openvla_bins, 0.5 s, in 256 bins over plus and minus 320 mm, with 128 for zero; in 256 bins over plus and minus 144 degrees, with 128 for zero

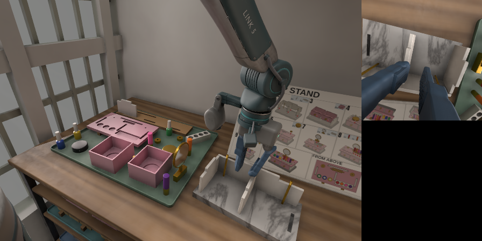R 163 121 535, -4 86 51, -79 -34 51, 23. Base. Camera 483, 4 -87 -49

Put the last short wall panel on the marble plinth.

91 102 162 127 142 136 65 128 128 128
